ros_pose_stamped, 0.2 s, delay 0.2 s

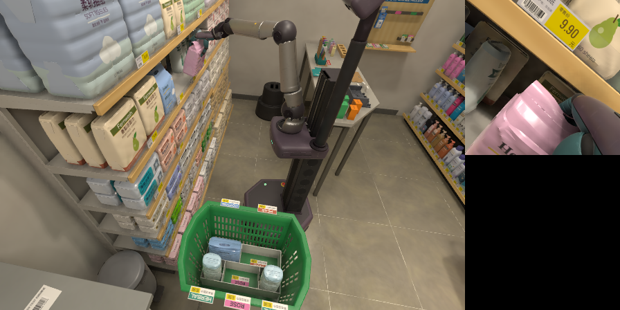R 576 -346 1253, 43 -7 -90, 89 -16 43, 52, tips 16 17 124, 20 90 128, 4 78 125, -13 85 122, -28 86 109. Base. Camera 381 964 1702, -1 -72 -69, -100 0 2
pose: {position: {x: 0.5761, y: -0.3457, z: 1.2527}, orientation: {x: 0.747, y: 0.627, z: 0.143, w: 0.170}}
gripper: {position: 0.0523}
thumb: {thumb_x: 0.0156, thumb_y: 0.0168, thumb_z: 0.1245}
index: {index_x: 0.0205, index_y: 0.0902, index_z: 0.1282}
middle: {middle_x: 0.0040, middle_y: 0.0780, middle_z: 0.1254}
ring: {ring_x: -0.0125, ring_y: 0.0848, ring_z: 0.1216}
little: {little_x: -0.0278, little_y: 0.0855, little_z: 0.1089}
base: {forward: 0.0000, left: 0.0000, turn_left: 0.000}

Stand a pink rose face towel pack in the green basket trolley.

pose: {position: {x: 0.4899, y: -0.3028, z: 1.2569}, orientation: {x: 0.733, y: 0.655, z: 0.125, w: 0.138}}
gripper: {position: 0.0365}
thumb: {thumb_x: 0.0166, thumb_y: 0.0358, thumb_z: 0.1205}
index: {index_x: 0.0205, index_y: 0.0892, index_z: 0.1272}
middle: {middle_x: 0.0038, middle_y: 0.0717, middle_z: 0.1239}
ring: {ring_x: -0.0125, ring_y: 0.0838, ring_z: 0.1216}
little: {little_x: -0.0279, little_y: 0.0854, little_z: 0.1089}
base: {forward: -0.0001, left: 0.0000, turn_left: 0.000}
